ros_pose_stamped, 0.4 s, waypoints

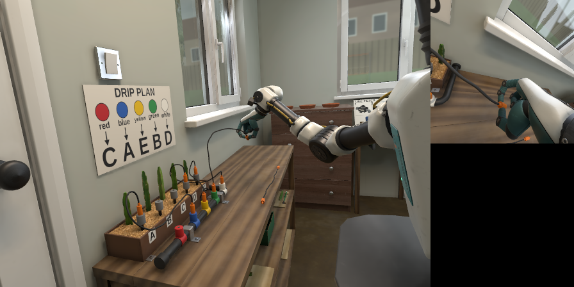R 591 -598 210, 10 4 -99, 93 -37 7, 1, tips 16 35 106, 27 55 107, 6 46 61, -10 44 54, -22 42 50. Base. Camera 176 447 409, 48 -86 -18, -88 -47 -8
pose: {position: {x: 0.5911, y: -0.5984, z: 0.2101}, orientation: {x: 0.825, y: 0.563, z: 0.052, w: 0.010}}
gripper: {position: 0.0006}
thumb: {thumb_x: 0.0160, thumb_y: 0.0347, thumb_z: 0.1059}
index: {index_x: 0.0269, index_y: 0.0549, index_z: 0.1074}
middle: {middle_x: 0.0065, middle_y: 0.0458, middle_z: 0.0612}
ring: {ring_x: -0.0098, ring_y: 0.0439, ring_z: 0.0545}
little: {little_x: -0.0222, little_y: 0.0424, little_z: 0.0499}
base: {forward: 0.0000, left: 0.0000, turn_left: 0.000}

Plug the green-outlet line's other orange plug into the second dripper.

pose: {position: {x: 0.5911, y: -0.5985, z: 0.2101}, orientation: {x: 0.825, y: 0.563, z: 0.052, w: 0.010}}
gripper: {position: 0.0000}
thumb: {thumb_x: 0.0189, thumb_y: 0.0457, thumb_z: 0.1009}
index: {index_x: 0.0212, index_y: 0.0444, index_z: 0.0995}
middle: {middle_x: 0.0065, middle_y: 0.0456, middle_z: 0.0615}
ring: {ring_x: -0.0099, ring_y: 0.0435, ring_z: 0.0548}
little: {little_x: -0.0216, little_y: 0.0420, little_z: 0.0503}
base: {forward: 0.0000, left: 0.0009, turn_left: 0.000}
